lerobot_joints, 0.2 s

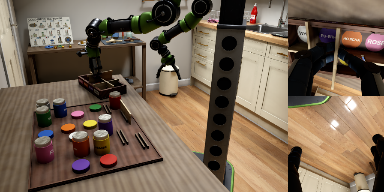R joints 3 -9 66 -9 -97 3, 246 -268 771, -2 -16 -99, 100 -1 -2, 126, tips 0 -75 146, 12 74 147, -12 74 147. L joints 1 3 80 22 -58 136, 505 207 903, -11 8 -99, 81 -57 -14, 0, tips 0 9 144, 12 -7 146, -12 -7 146. Torso joints 845. Base. Camera -155 1281 1308, 32 -86 -39, -94 -35 0
{"right_j1.pos": 3.2, "right_j2.pos": -9.4, "right_j3.pos": 65.7, "right_j4.pos": -8.6, "right_j5.pos": -97.3, "right_j6.pos": 2.9, "right_grip.pos": 100, "right_thumb_x.pos": 0.0, "right_thumb_y.pos": -74.9, "right_thumb_z.pos": 145.6, "right_index_x.pos": 11.5, "right_index_y.pos": 73.7, "right_index_z.pos": 146.7, "right_middle_x.pos": -11.5, "right_middle_y.pos": 73.7, "right_middle_z.pos": 146.7, "left_j1.pos": 1.2, "left_j2.pos": 2.9, "left_j3.pos": 80.0, "left_j4.pos": 21.8, "left_j5.pos": -57.9, "left_j6.pos": 136.0, "left_grip.pos": 0, "left_thumb_x.pos": 0.0, "left_thumb_y.pos": 9.2, "left_thumb_z.pos": 143.9, "left_index_x.pos": 11.5, "left_index_y.pos": -7.0, "left_index_z.pos": 146.0, "left_middle_x.pos": -11.5, "left_middle_y.pos": -6.8, "left_middle_z.pos": 145.8, "t1.pos": 845.0, "forward.pos": 0.0, "left.pos": 0.0, "turn_left.pos": 0.0}

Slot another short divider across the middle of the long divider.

{"right_j1.pos": 3.2, "right_j2.pos": -9.4, "right_j3.pos": 65.8, "right_j4.pos": -8.6, "right_j5.pos": -97.3, "right_j6.pos": 2.9, "right_grip.pos": 100, "right_thumb_x.pos": 0.0, "right_thumb_y.pos": -74.8, "right_thumb_z.pos": 145.6, "right_index_x.pos": 11.5, "right_index_y.pos": 73.6, "right_index_z.pos": 146.8, "right_middle_x.pos": -11.5, "right_middle_y.pos": 73.6, "right_middle_z.pos": 146.8, "left_j1.pos": 1.3, "left_j2.pos": 3.0, "left_j3.pos": 79.4, "left_j4.pos": 21.9, "left_j5.pos": -57.4, "left_j6.pos": 135.8, "left_grip.pos": 0, "left_thumb_x.pos": 0.0, "left_thumb_y.pos": -22.0, "left_thumb_z.pos": 123.9, "left_index_x.pos": 11.5, "left_index_y.pos": 22.4, "left_index_z.pos": 127.6, "left_middle_x.pos": -11.5, "left_middle_y.pos": 22.2, "left_middle_z.pos": 126.9, "t1.pos": 845.0, "forward.pos": 0.0, "left.pos": 0.0, "turn_left.pos": 0.0}
